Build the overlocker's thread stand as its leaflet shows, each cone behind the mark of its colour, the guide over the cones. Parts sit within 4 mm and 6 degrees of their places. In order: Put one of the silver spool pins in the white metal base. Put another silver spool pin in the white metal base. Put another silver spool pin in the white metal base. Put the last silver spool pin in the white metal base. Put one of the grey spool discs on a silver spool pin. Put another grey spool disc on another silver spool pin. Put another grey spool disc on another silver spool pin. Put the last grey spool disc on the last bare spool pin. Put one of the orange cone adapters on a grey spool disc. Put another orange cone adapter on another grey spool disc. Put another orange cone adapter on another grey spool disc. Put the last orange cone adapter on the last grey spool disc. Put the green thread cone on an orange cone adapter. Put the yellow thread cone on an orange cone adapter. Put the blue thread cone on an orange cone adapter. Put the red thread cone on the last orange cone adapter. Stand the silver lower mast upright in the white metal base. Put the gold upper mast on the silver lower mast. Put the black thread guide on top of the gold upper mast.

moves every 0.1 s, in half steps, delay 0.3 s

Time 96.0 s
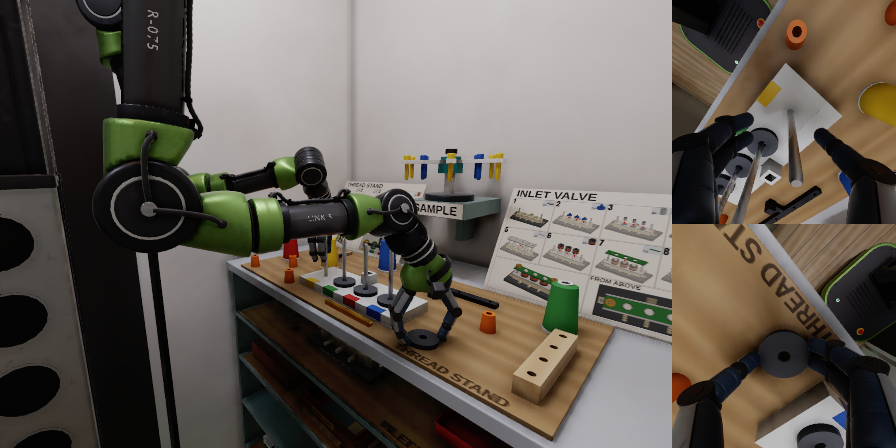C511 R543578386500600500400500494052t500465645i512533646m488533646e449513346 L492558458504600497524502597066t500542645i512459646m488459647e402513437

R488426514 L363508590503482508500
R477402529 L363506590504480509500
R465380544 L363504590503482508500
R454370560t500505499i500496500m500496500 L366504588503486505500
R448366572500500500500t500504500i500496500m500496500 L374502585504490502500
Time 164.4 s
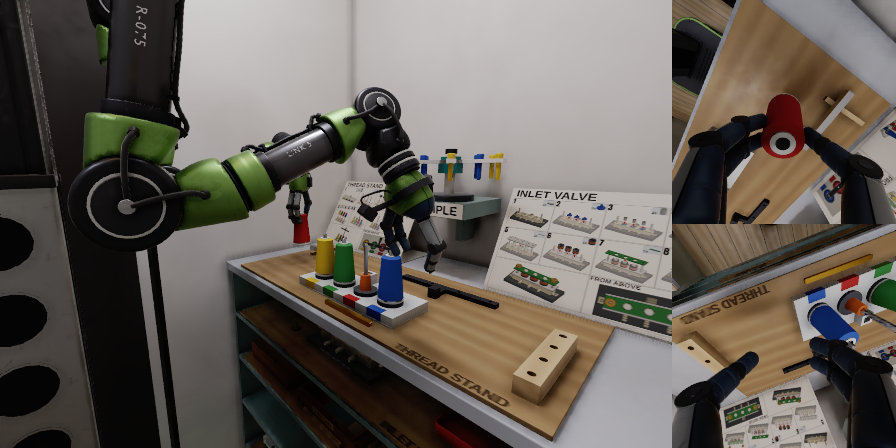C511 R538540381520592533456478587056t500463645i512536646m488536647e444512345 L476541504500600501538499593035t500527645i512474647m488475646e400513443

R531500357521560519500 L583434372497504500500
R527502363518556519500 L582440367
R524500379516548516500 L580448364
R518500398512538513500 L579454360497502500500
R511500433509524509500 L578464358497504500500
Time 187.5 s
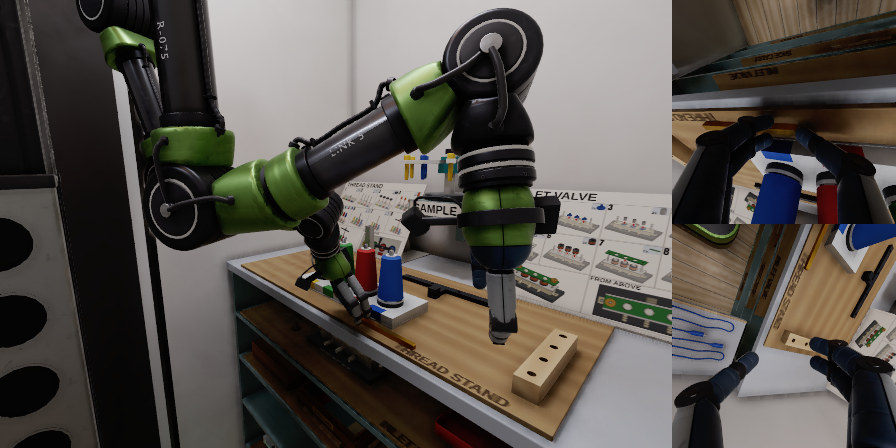C511 R547540335525588540526454585056t500463645i512536646m488536647e461514352 L515577403544590497463521590023t500521645i512481647m488481647e419508423

Lt500498500
hold
hold
L499484498500502500500
L500468497501506502500
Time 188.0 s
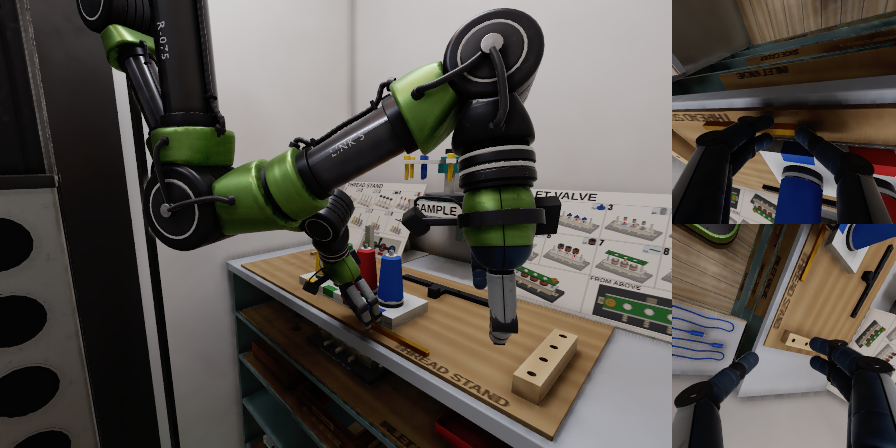C511 R548540335525588540526454585056t500463645i512536646m488536647e461514352 L518577399544590496463521590023t500521646i512481647m488481647e423506421

L505462497505512504500t500498499
L507466495510522507500t500500499
L510476490515534511500t500502500
L515484487518546514500
L519490482520556518500
L520492480522560521500
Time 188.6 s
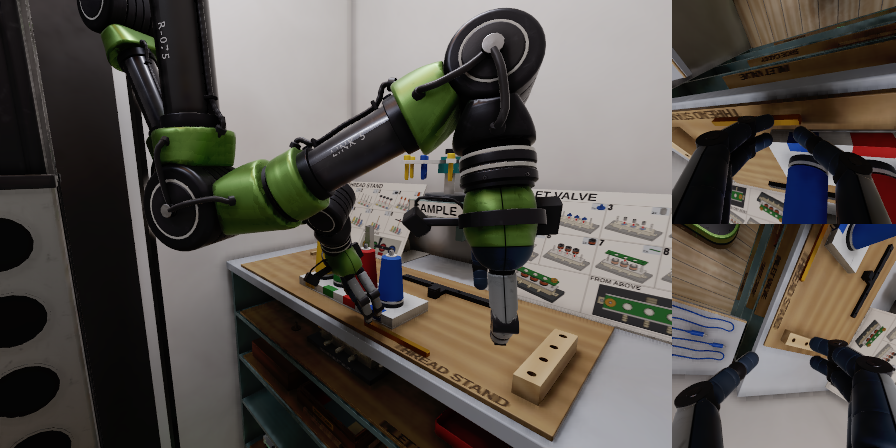C511 R548540335525588540526454585056t500463645i512536646m488536647e461514352 L519572398542591496468519593021t500519645i512481647m488481647e423506421

L521492478522564521500
L520494476522566521500
L520494476520566520500
L520494476518568522500
L523496477515568521500
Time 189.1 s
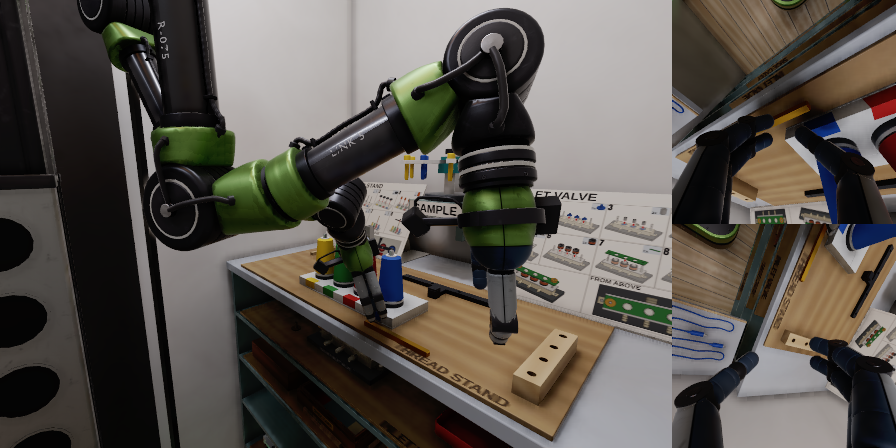C511 R548540335525588540526454585056t500463645i512536646m488536647e461514352 L522570395529596496502504600023t500521646i512481647m488481647e429503417

L525498477512568521500
L527502479508566521500
L526502481505562521500
L524504485503554518500
L521504488502544513500
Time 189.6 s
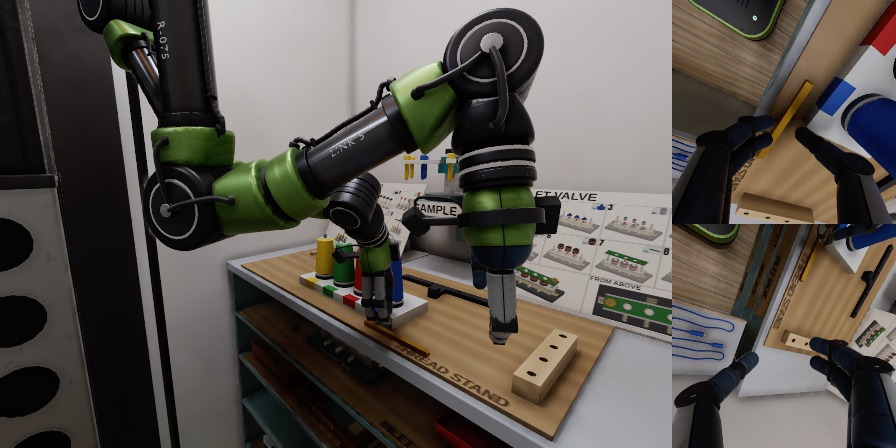C511 R548540335525588540526454585056t500463645i512536646m488536647e461514352 L526570390513599499547495588023t500521646i512481647m488481647e435499413

L513502491501530509500
hold
hold
hold
hold
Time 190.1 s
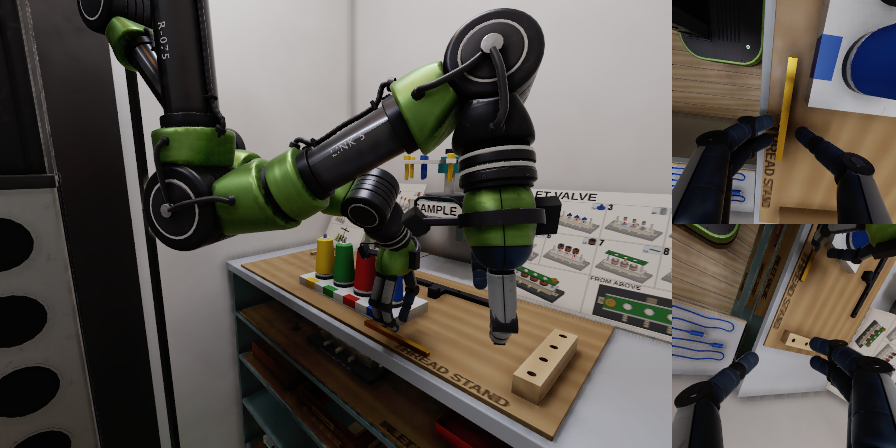C511 R548540335525588540526454585056t500463645i512536646m488536647e461514352 L531571387500600499575500566023t500521646i512481647m488481647e442494412

L497510502
L495520503500498500500
L495532503
L496534501
L497532500
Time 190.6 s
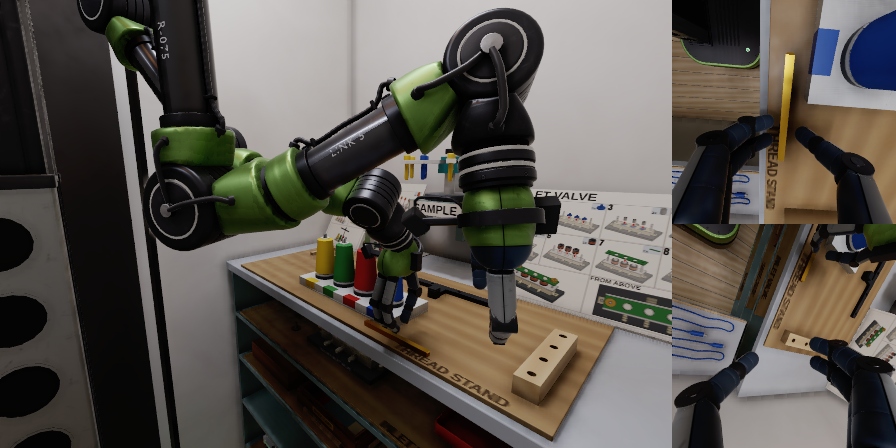C511 R548540335525588540526454585056t500463645i512536646m488536647e461514352 L531572387499600500577501564023t500521646i512481647m488481647e442494411

L497526500
L497516500
hold
hold
hold
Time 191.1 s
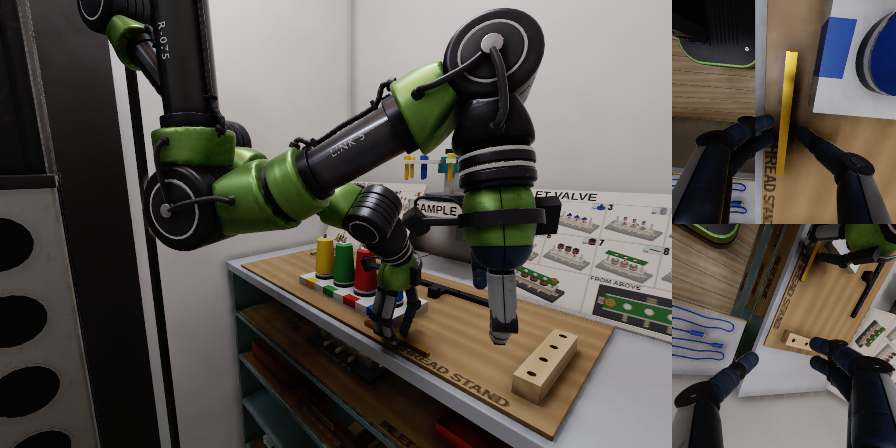C511 R548540335525588540526454585056t500463645i512536646m488536647e461514352 L531578387499600500576501565023t500521646i512481647m488481647e445491410

hold
L496502501t500495500i500505500m500505500
L497500500
Li500505500m500506500
Lt500494500i500505500m500506500
Lt500494500i500505500m500506500
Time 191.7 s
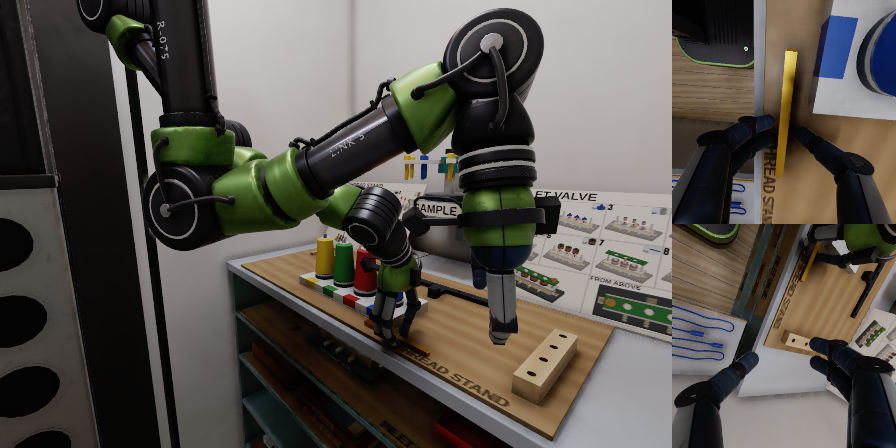C511 R548540335525588540526454585056t500463645i512536646m488536647e461514352 L532578387499600500576500565020t500520646i512482647m488482647e445491410

Lt500494500i500505500m500501500
Lt500493500i500506500
Lt500493499i500506499
Lt500495499i500501500
Lt500493497i500505498m500505499
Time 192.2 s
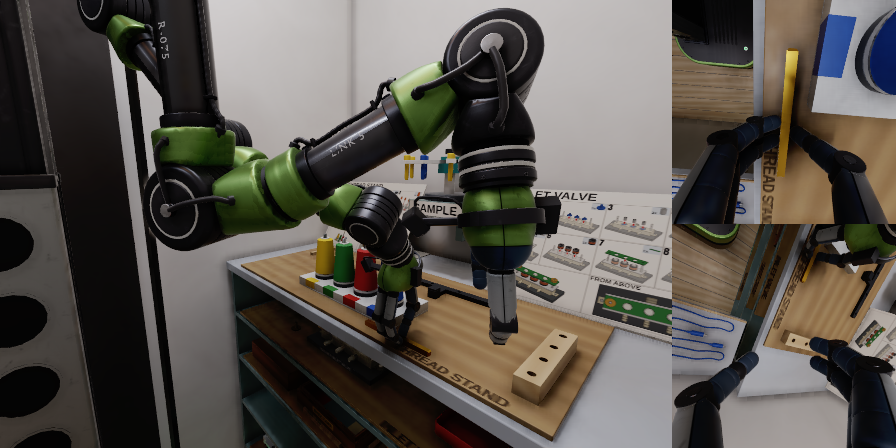C511 R548540335525588540526454585056t500463645i512536646m488536647e461514352 L532578387500600500576500565009t500515646i512489647m488488647e445491410

Lt500489495i500508496m500509497
Lt500486493i500511495m500511496
Lt500487494i500511495m500509496
hold
hold
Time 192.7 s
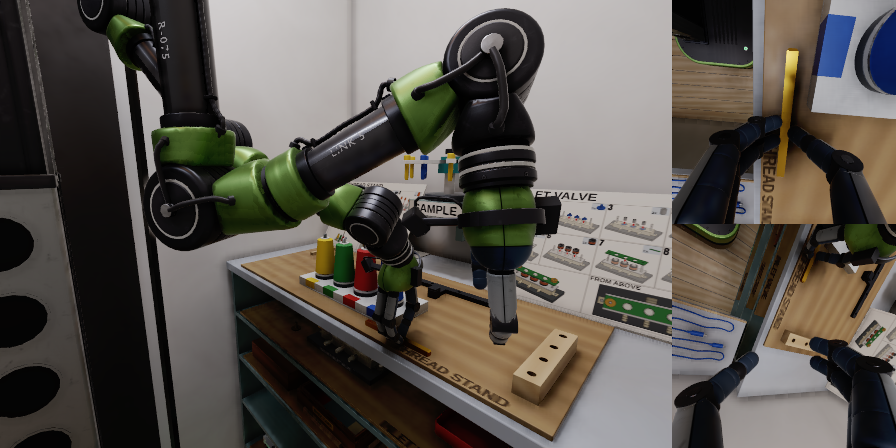C511 R548540335525588540526454585056t500463645i512536646m488536647e461514352 L532578387499600500576501565006t500512646i512490647m488490647e445491410

Lm500508497
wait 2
L496490501
L496478501
L496458505502496496500
L497440512504490492500
L495420523510480486500
L493406535514470478500
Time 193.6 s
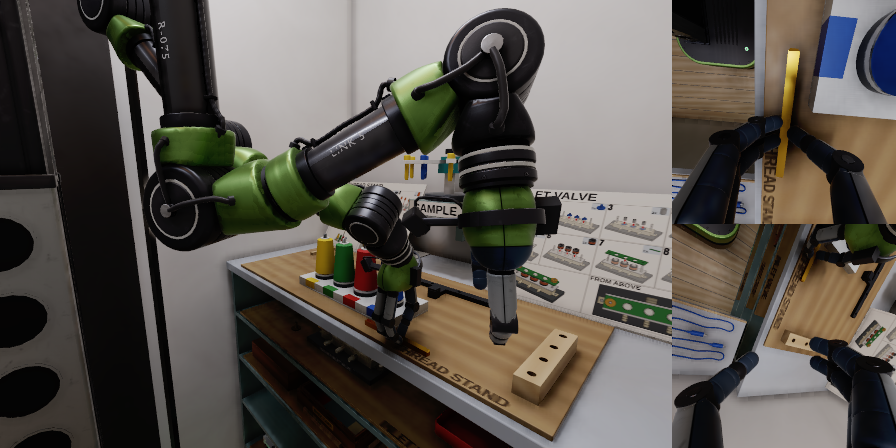C511 R548540335525588540526454585056t500463645i512536646m488536647e461514352 L532577387499600500576501565005t500512645i512490647m488490646e445492410

L491396543519462472500
L488394548520456466500
L486398552518454463500
L485404555517454458500
L486412556516456457500
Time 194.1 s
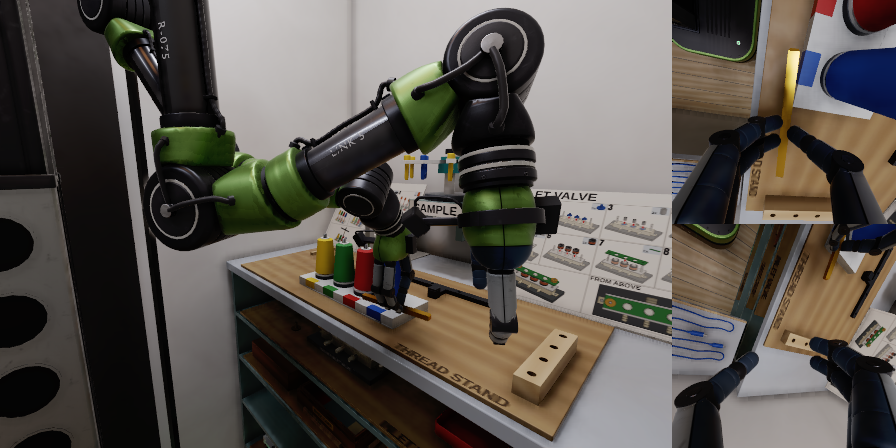C511 R548540335525588540526454585056t500463645i512536646m488536647e461514352 L531562392509599506566489574005t500512645i512490647m488490646e437497413

L485418558515456455500
L483426556513458454500
L482432557512460452500
L481438556511462450500
L482444557510464449500
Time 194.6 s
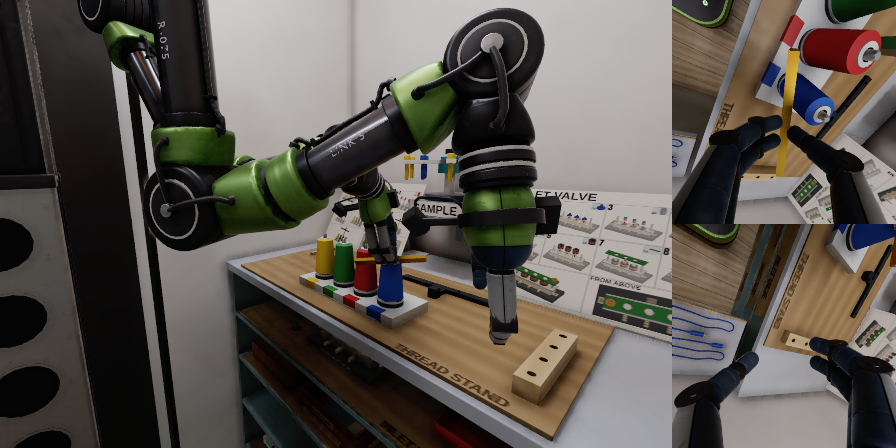C511 R548540335525588540526454585056t500463645i512536646m488536647e461514352 L530544403532592523535467588005t500512645i512490647m488490646e430502415

L482448557507466448500
L482452557506468447500
L479456557505470445500
L479460557505472442500
L479462557504474440500
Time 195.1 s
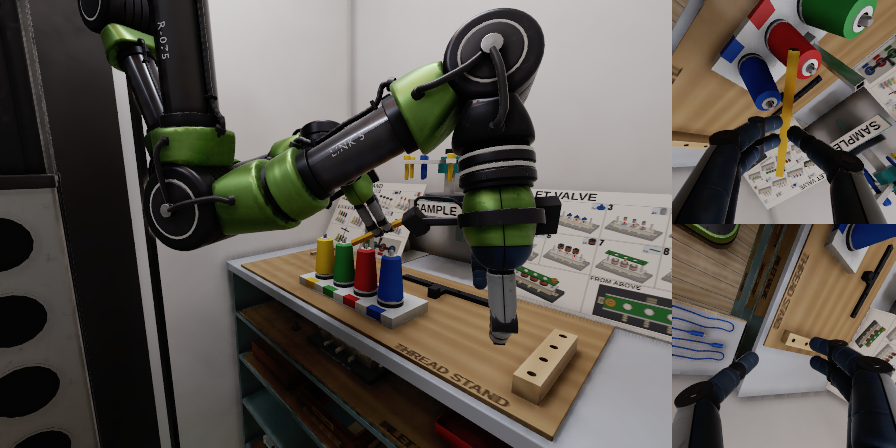C511 R548540335525588540526454585056t500463645i512536646m488536647e461514352 L528531414553576539497456590005t500512645i512490647m488490646e423506418

L481464556503474442500
L482464554501476440500
L482466554501478440500
L484466553501482440500
L486468552501484440500
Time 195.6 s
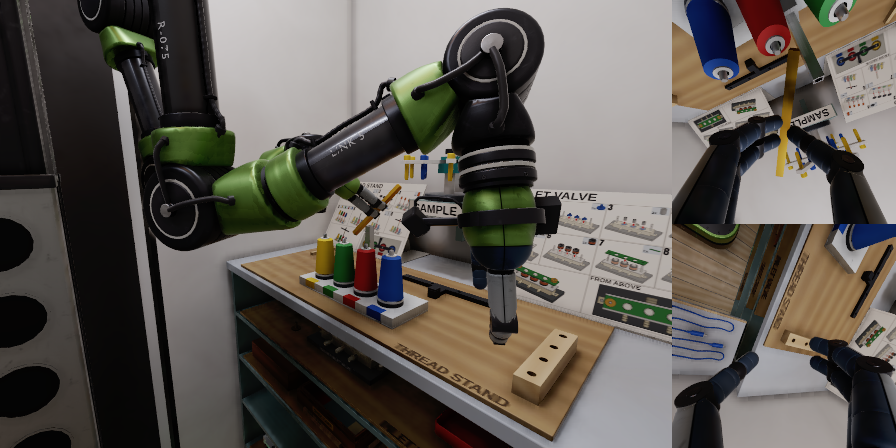C511 R548540335525588540526454585056t500463645i512536646m488536647e461514352 L525523426569551552464462585005t500512645i512490647m488490646e416509422

L486470549500486441500t500488495i500512495m500509496
L488474545499488444500
L490482537500492451500
L490492531499494461500
L492506520500496473500
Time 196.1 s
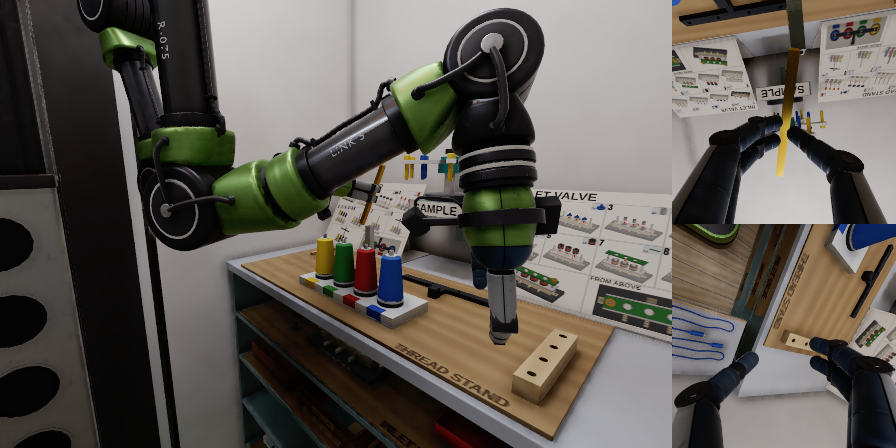C511 R548540335525588540526454585056t500463645i512536646m488536647e461514352 L523516437577521561442482579005t500512645i512490647m488490646e412510426

L495518513500498483500
L496520508
hold
hold
hold
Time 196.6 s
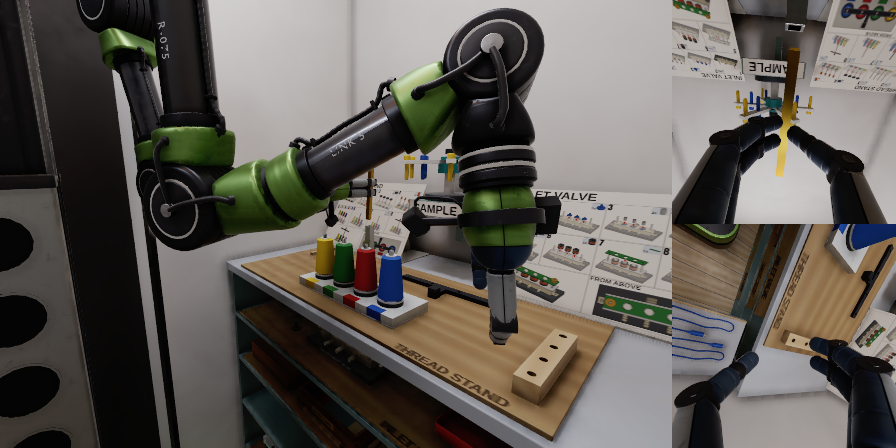C511 R548540335525588540526454585056t500463645i512536646m488536647e461514352 L522515443577502564436499577005t500512645i512490647m488490646e411511427

L497498500
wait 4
L496502498500506497500
L496506498501514494500
L494506499501514494500
hold
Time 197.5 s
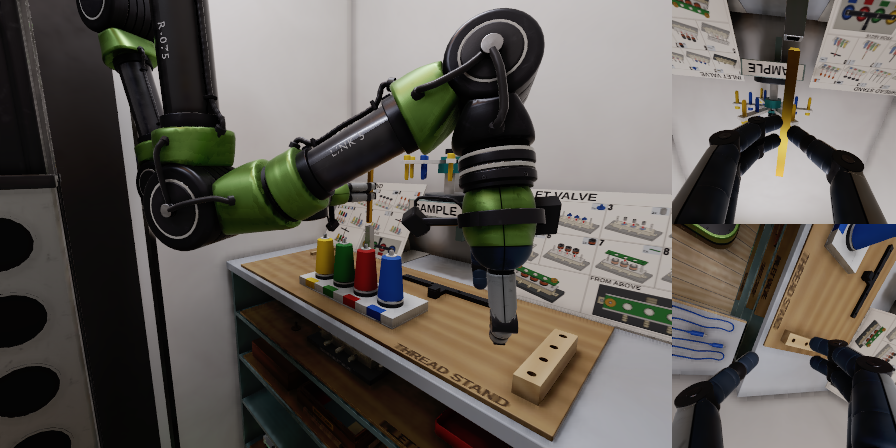C511 R548540335525588540526454585056t500463645i512536646m488536647e461514352 L522516443577501564436500577005t500512645i512490647m488490646e411511427

hold
hold
hold
hold
hold
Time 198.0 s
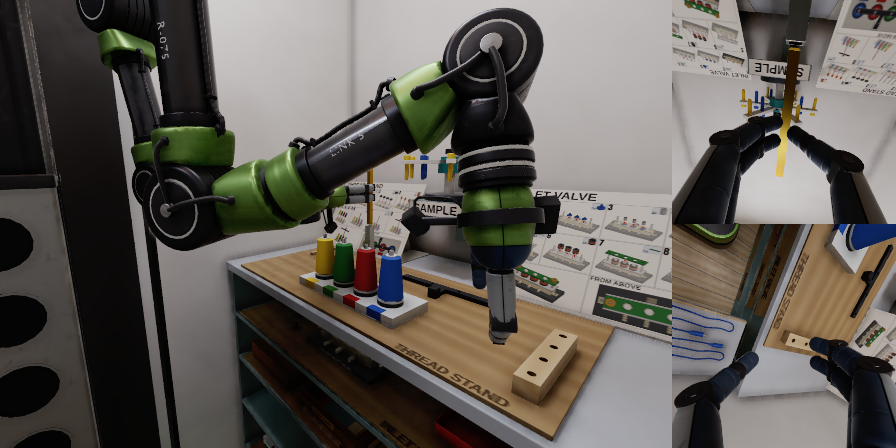C511 R547540335525588540526454585056t500463645i512536646m488536647e461514352 L522517443581498559441501581005t500512645i512490647m488490646e408512429

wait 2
Lt500489496m500510496
L494500499
L494504499
L494506499
L496508501
L497512500
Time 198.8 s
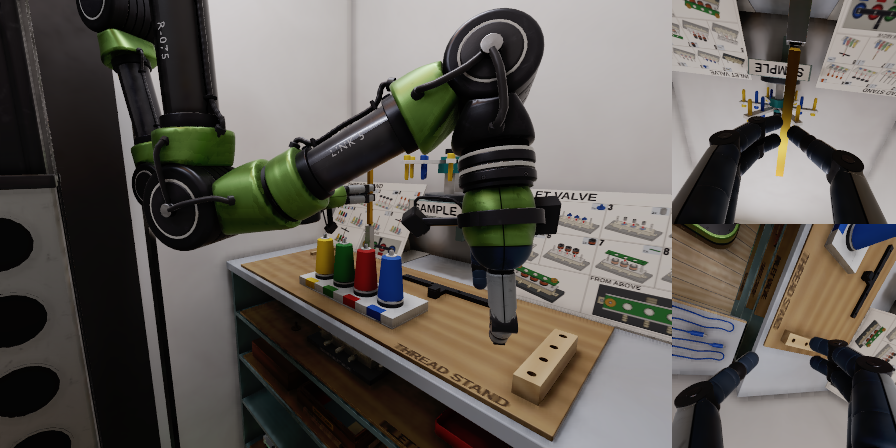C511 R548540335525588540526454585056t500463645i512536646m488536647e461514352 L522517443581498559441501581005t500512646i512490647m488490646e408512429

L497526500
L497540500500498500500
L497548500500496500500
L497546500
L497532500
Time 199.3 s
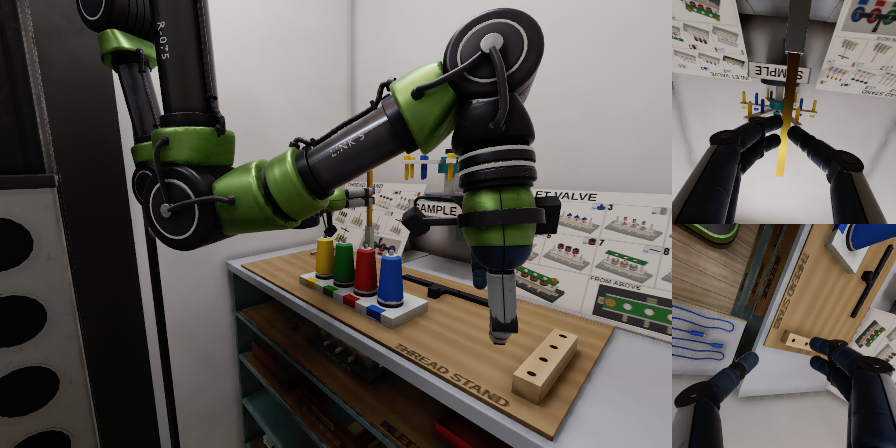C511 R548540335525588540526454585056t500463645i512536646m488536647e461514352 L522520443581498559441501581005t500512646i512491647m488490646e408512429

L496518501
hold
hold
hold
hold
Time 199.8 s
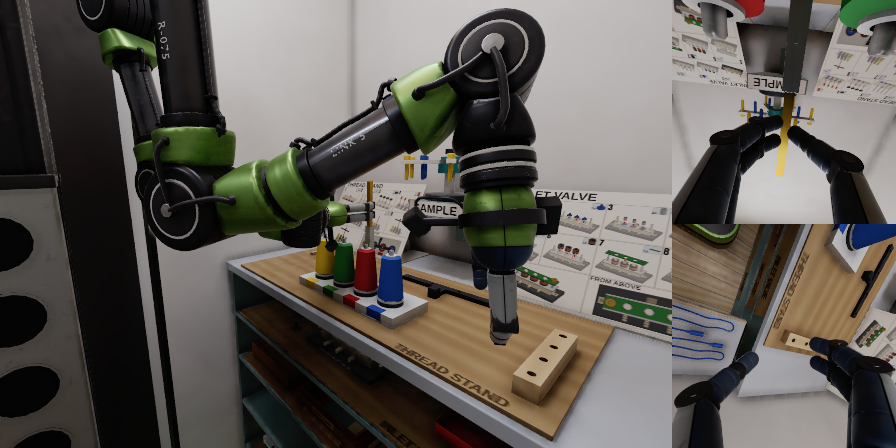C511 R548540335525588540526454585056t500463645i512536646m488536647e461514352 L522528443580498560440501580005t500512646i512491647m488490646e410511428

R498502514503512498500t500508500i500492500m500492500 Lt500494498i500506498m500505498
R497506530509524496500t500502500i500499500m500499500 L496498498t500499500i500501500m500501500
R494510551517540493500t500507499i500495499m500494499 Lt500501500i500498500m500498500
R495512565524550493500t500505500i500495500m500495500 Lt500503500i500497500m500497500
R496510577529558492500i500495500 Lt500504499i500496499m500496499
R499508584533560494500t500504501i500496501m500496501 L494498499t500508500i500492500m500492500
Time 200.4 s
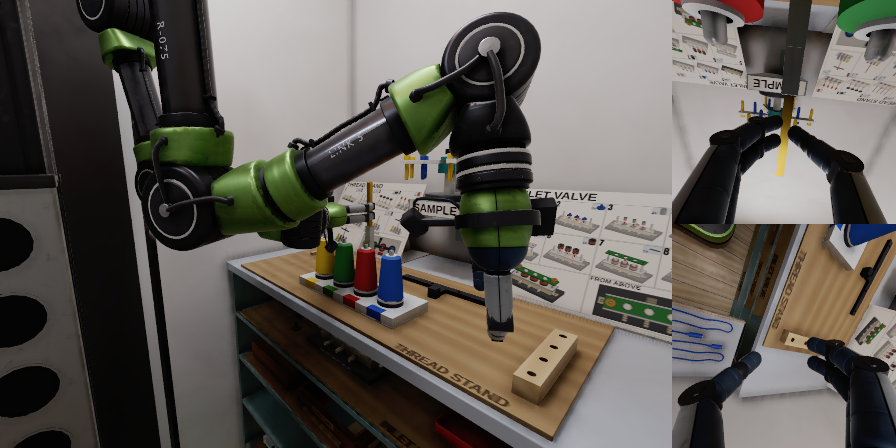C511 R548540337528587540529453583048t500467645i512532647m488532647e460514353 L522528443580498560440501580006t500513646i512490647m488490647e410511428

R500504593535560497500t500503500i500496500m500496500 L483500490t500510499i500488499m500489500
R503502601537558500500t500505499i500496499m500495499 L470500479t500508500i500490500
R505496610539558507500t500501500i500497500m500497500 L461494476498500501500m500494500
R505492617540556511500t500505499i500497499m500496499 L456484480497500502500
R505486624540554515500t500499501i500500501m500500501 L460466499493500505500
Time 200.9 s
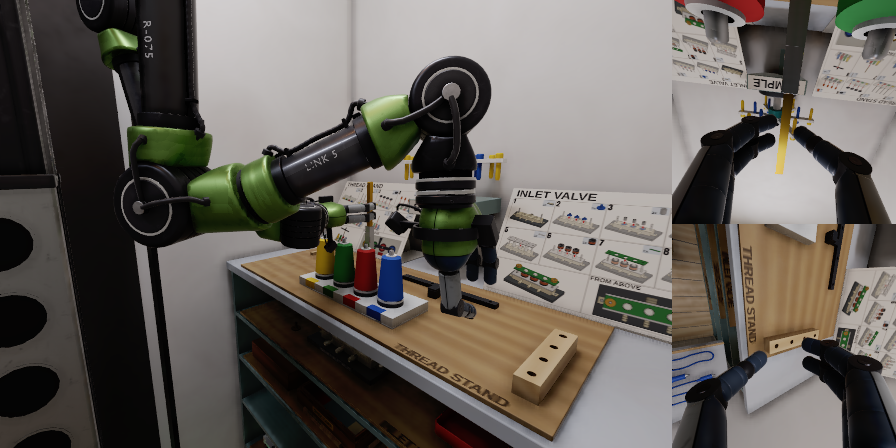C511 R549542352547578541553438557037t500473646i512527647m488527647e451513354 L521528442580498560440501580022t500521646i512482647m488482646e409511428

R507486630543554519500m500501500 L463450521491502509500
R509488633541552523500 L471428553487504512500
R511492632540552525500t500499500 L474414580483506517500
R510498631536550530500 L480410603479508522500
R510504628536548533500 L482418616475510527500
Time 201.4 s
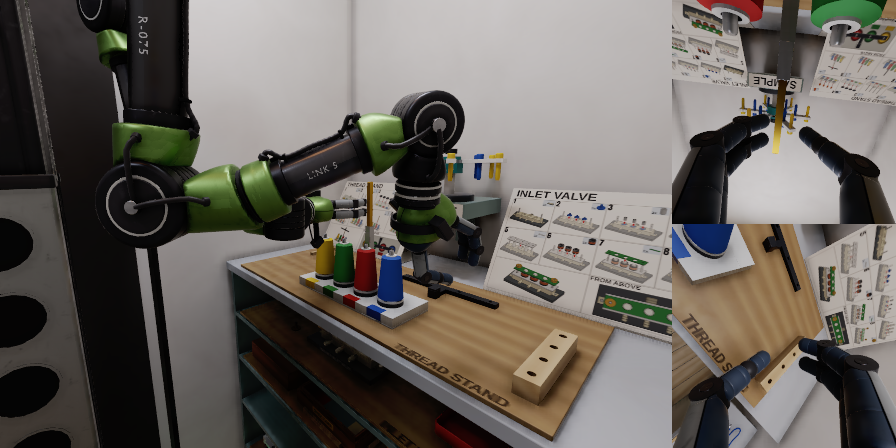C511 R551541375559571539572432515032t500476645i512524647m488524647e448513352 L514524440580502560440502580032t500525646i512476647m488476646e403513430

R510514623532548538500 L485438626472512533500
R509524616532548541500 L486462633468514535500
R509536609527548545500 L485488644466516542500
R507546603525548546500 L486506653464516546500
R508558597521548547500 L484516656466518549500
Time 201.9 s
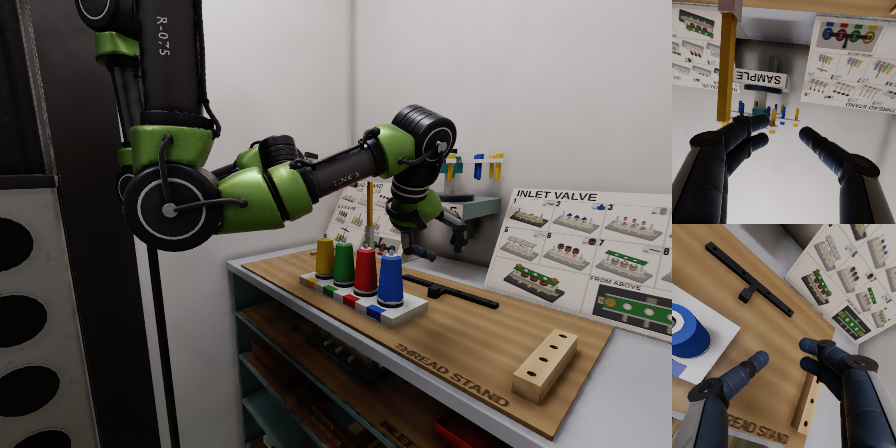C511 R554542400558573536582449472033t500475646i512525647m488525646e456514351 L511510459581524553444504583032t500525646i512476647m488476646e394514435

R507568593518548546500 L485518651469516546500
R510578586514544544500 L484516632475514540500
R513584580512540541500 L485510609482510533500
R518584563508530531500 L488506570488506521500
R518576546504520519500
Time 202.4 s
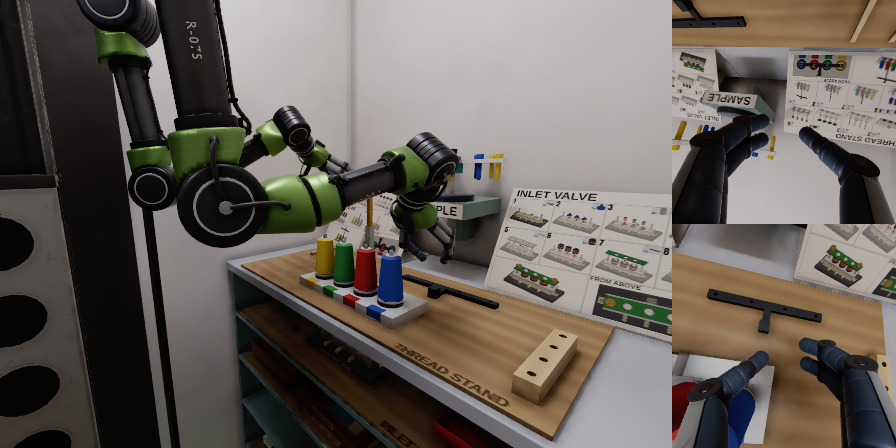C511 R556552420545584531577481439033t500475645i512525647m488525646e467513355 L509511489573559535452508587032t500525646i512476647m488476646e400513438

R514552527 L495500511
R508528511502504503500
R502508503
hold
hold
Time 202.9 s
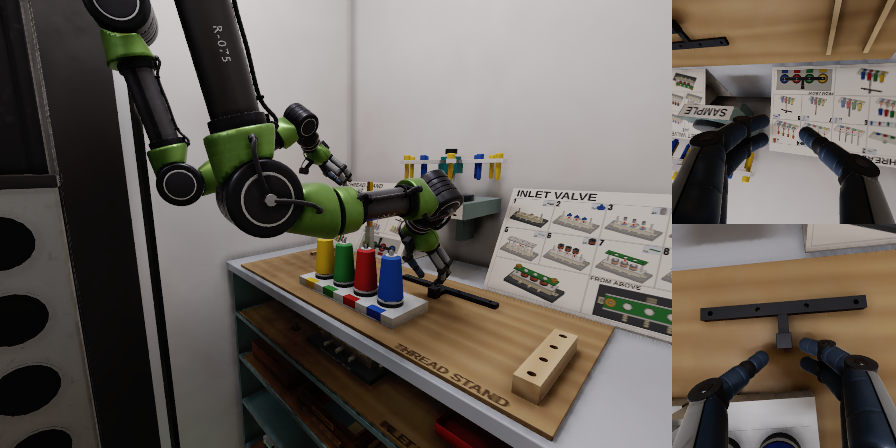C511 R559568432533590528565499424033t500475645i512525647m488525646e477512361 L508513503564572526455509589032t500525646i512476647m488476646e409511444

hold
hold
R500498500
L499500498
hold
R499498498
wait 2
R501508502
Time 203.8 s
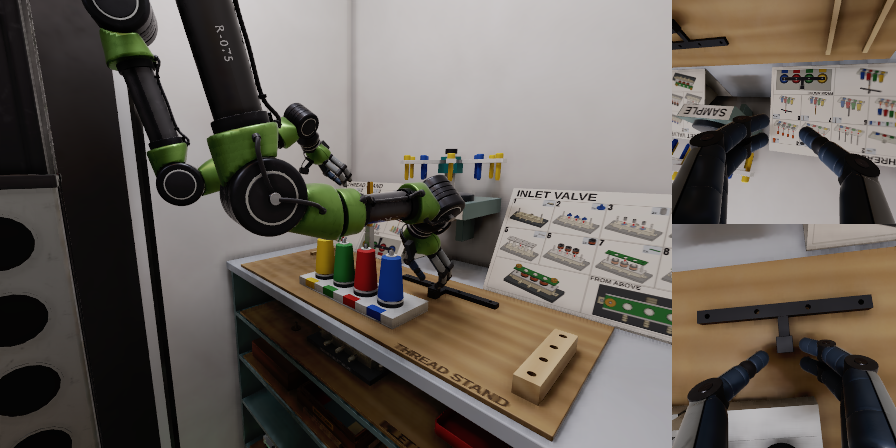C511 R560569433533590528565500424033t500475645i512525647m488525646e478512361 L508513503564572526455508589032t500525646i512476647m488476646e409511444

R506518505499502498500
R510528507
R511532509
R510530510
R507526507
R503516505
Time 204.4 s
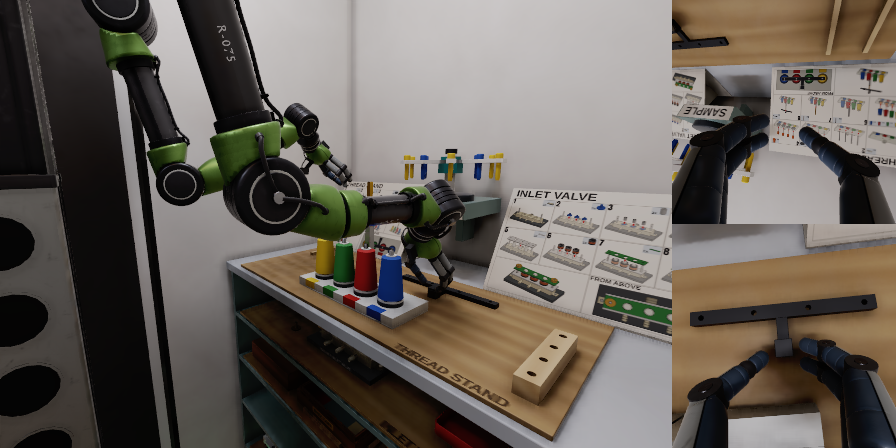C511 R561572434533590528564500423033t500475645i512525647m488525646e479512362 L508513503564572526455508589032t500525646i512476647m488476646e409511444

hold
hold
hold
Rt500504500i500495500m500496500
R498500501t500505500i500494500m500495500
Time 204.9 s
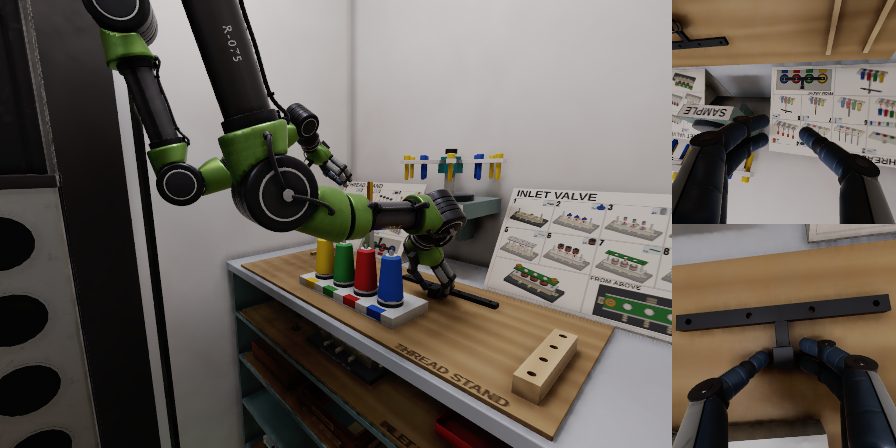C511 R563576435534590528564500423033t500475645i512525647m488525646e481511364 L508513503564572526455508589032t500525646i512476647m488476646e409511444

Rt500505500i500494500
Rt500505500i500494500m500495500
Rt500505500i500494500m500495500
Rt500505500i500499499m500495500
Rt500501500i500498499m500499500
Rt500510495i500491496m500493497
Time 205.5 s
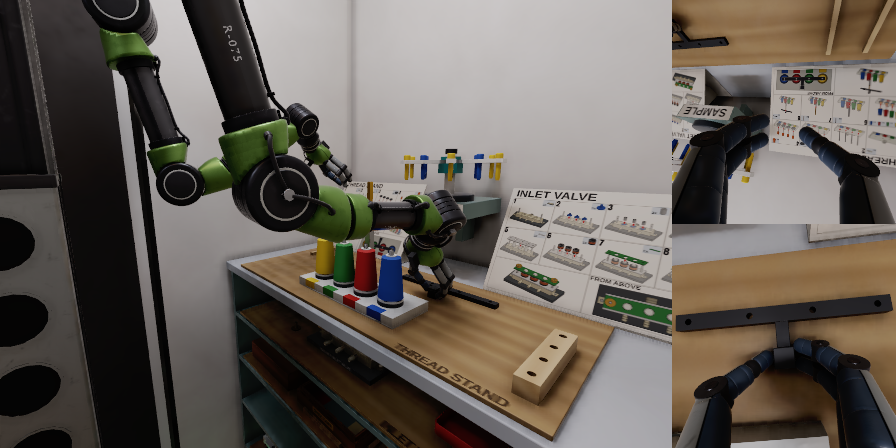C511 R563576435534590528564500423021t500481646i512518647m488519647e481511364 L508513503564572526455508589032t500525646i512476647m488476646e409511444

Rt500519491i500483494m500485494
R499496498t500526486i500478490m500480491
R499480498t500524488i500478491
R497460500
R494432502501502502500
R491404509501506502500
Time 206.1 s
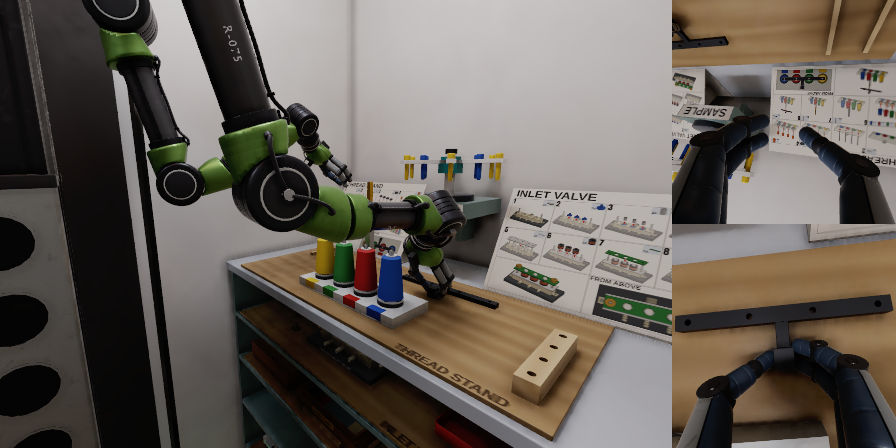C511 R563576435534590528564500423016t500484644i512517646m488517646e481511364 L508513503564572526455508589032t500525646i512476647m488476646e409511444

R483378517501514504500
R474360529499524506500
R460352543499534506500
R449352556497544507500
R440364567494548502500
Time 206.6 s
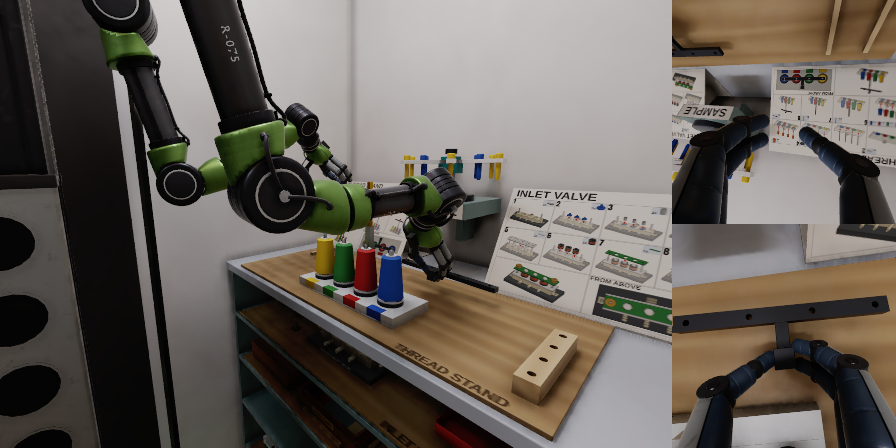C511 R562563436533590527562501422016t500484644i512517646m488517646e480511363 L508513503564572526455508589032t500525646i512476647m488476646e409511444

R437378570488550497500
R440408565481540491500
R449436556478530486500
R453474548477518485500
R452502546480510485500
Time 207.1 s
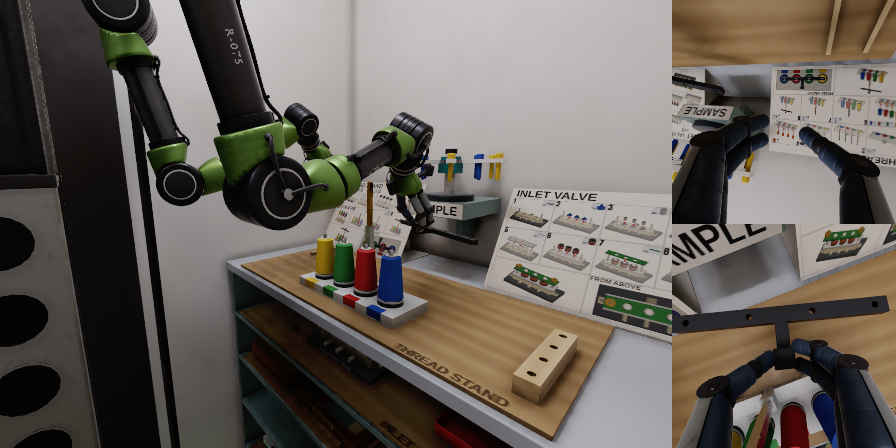C511 R553536447537592514538498408016t500484644i512517646m488517646e478511368 L508513503564572526455508589032t500525646i512476647m488476646e409511444

R443538551485506489500
R434566559491502491500
R425592563499502496500
R418608568509502499500
R415618570515504504500
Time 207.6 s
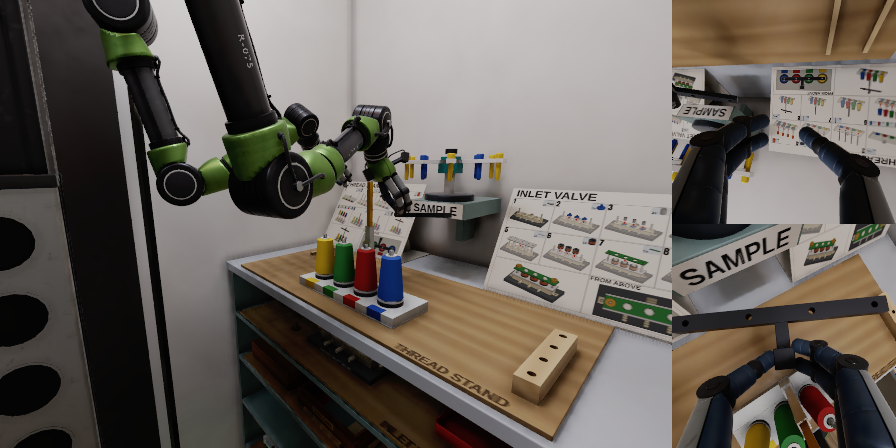C511 R544530457545589495524482405016t500484644i512517646m488517646e478509377 L508513503564572526455508589032t500525646i512476647m488476646e409511444

R415622570521504505500
R418622568523504508500
R424620562523504508500
R436608551521504509500
R449594539517504507500
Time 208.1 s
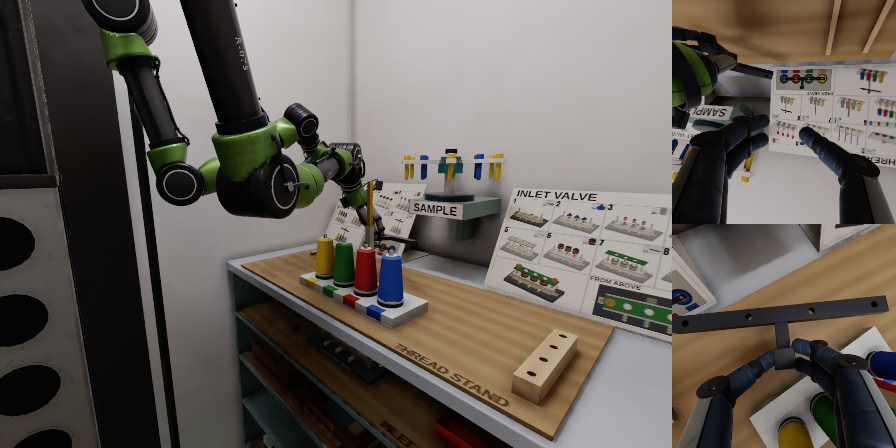C511 R529551472546589496521485403016t500484644i512517646m488517646e473509378 L508513503564572526455508589032t500525646i512476647m488476646e409511444

R469572525
R484554512
R494532502
hold
hold
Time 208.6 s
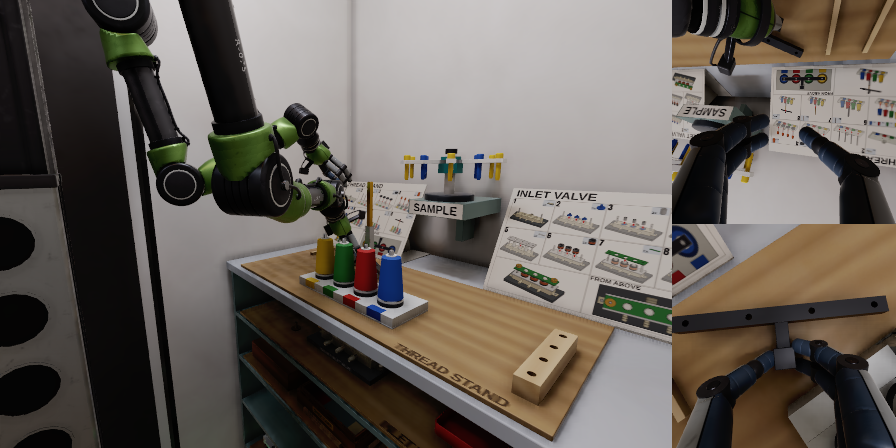C511 R517572482542591506518498402016t500484644i512517646m488517646e470509380 L508513503564572526455508589032t500525646i512476647m488476646e409511444

R499502498
R499500498
hold
Rt500512495i500489496m500490496
R499496498t500499500i500499500m500499500
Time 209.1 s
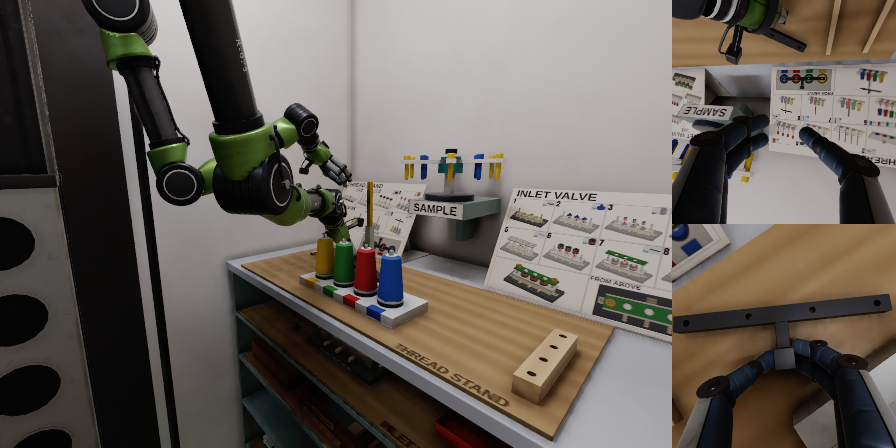C511 R517576483542591507518499402016t500484644i512517646m488517646e471509381 L508513503564572526455508589032t500525646i512476647m488476646e409511444

Rt500499500i500501500m500501500
Rt500498500i500503500m500503500
Rt500498500i500504500m500504500
Rt500495500i500506500m500505500
R495490496t500494500
R489476495t500496501m500503500
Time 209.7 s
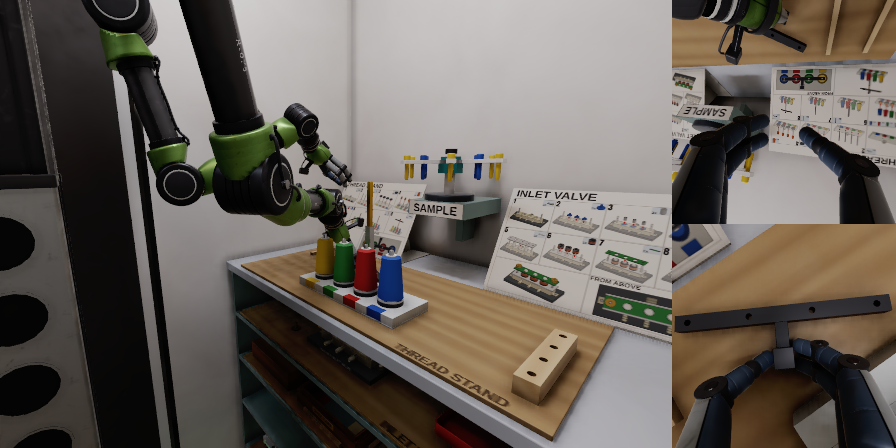C511 R517576483542591507518499402021t500481645i512518647m488519646e471509381 L508513503564572526455508589032t500525646i512476647m488476646e409511444

R480456492
R472434488502498499500t500499501
R471410477502494496500
R474390457504486495500
R481378432506480491500
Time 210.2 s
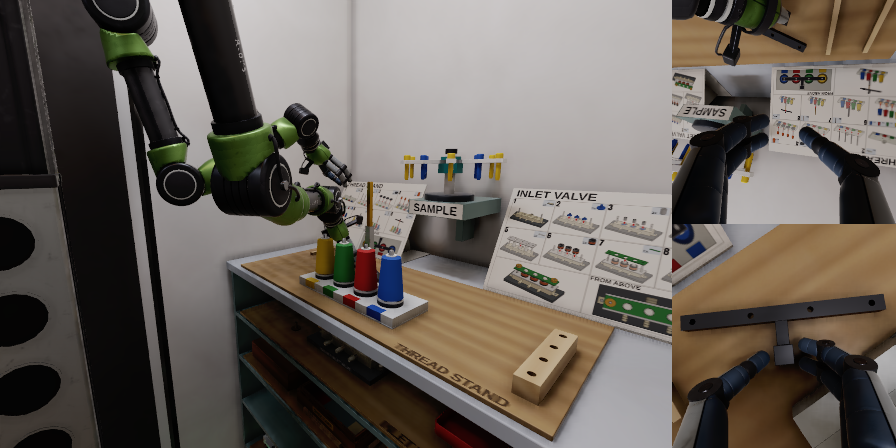C511 R515573483541591507518499402032t500475645i512524647m488524646e470509379 L508513503564572526455508589032t500525646i512476647m488476646e409511444

R485376407506474488500
R484384388508474484500 L504512492500502507500
R479398375508474484500 L512536486498504518500
R470420364510478483500 L523566477496508532500
R460442354511482485500 L531594468493510545500
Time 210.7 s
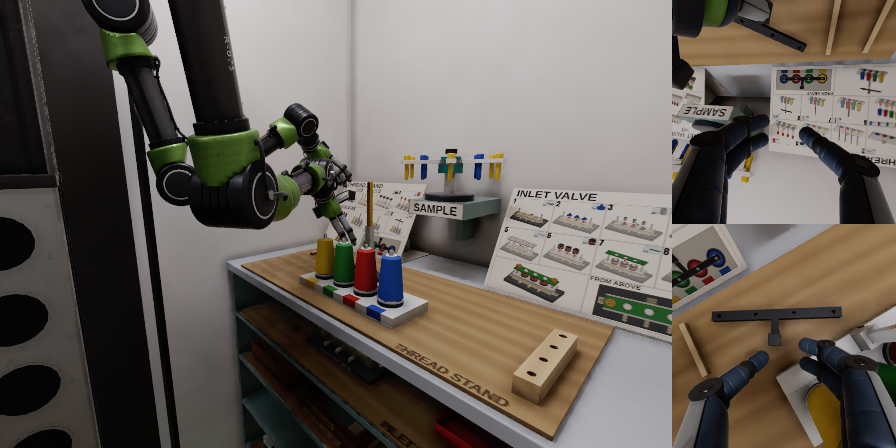C511 R511553474544589514528502404033t500475646i512524647m488524646e466512367 L508513503564572526455508589032t500525646i512476647m488476646e409511444

R452466347511486487500 L535608460490514554500
R446486342509490489500 L533614457486516559500
R446510342510494490500 L531612454484518560500
R447532344509494491500 L528610453481518560500
R452554347505494494500 L526606454479518560500
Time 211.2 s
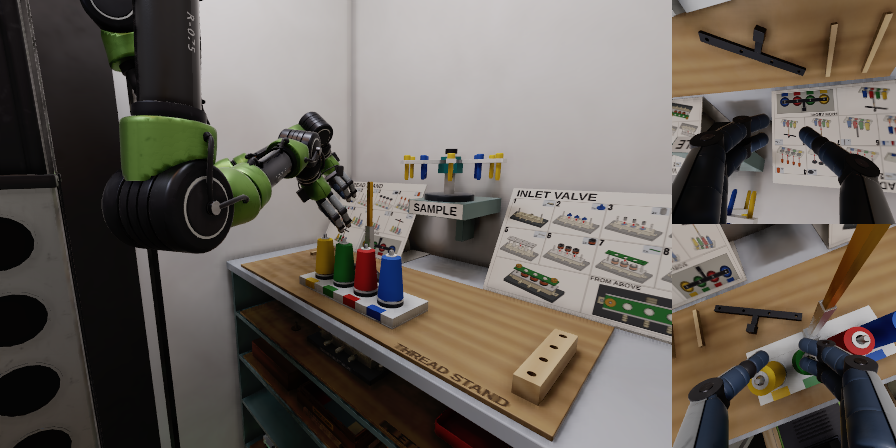C511 R504537448550582527542504409033t500475646i512524647m488524646e457512337 L512527499549585521458502591032t500525646i512476647m488476646e416510445

R458572355501494494500 L526602454479520560500
R467584364499496496500 L525598460479520557500
R473594377498496497500 L522592465482520550500
R480592389 L515586472485516540500
R484582408496498498500 L504578478488512528500
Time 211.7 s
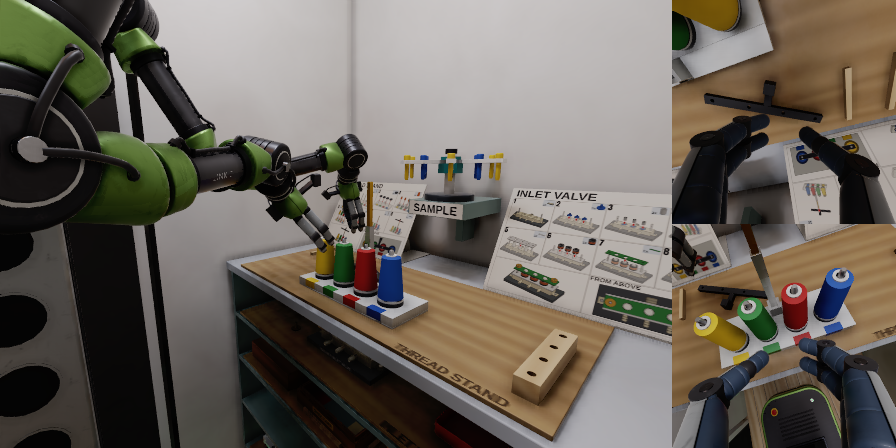C511 R494543418553578534547506412033t500475646i512524647m488524646e445498302 L517549489511599506470497595032t500525646i512476647m488476646e433503447

R487560433 L498562487
R490536463 L494538492496504508500
hold
L497504500500500500500
hold
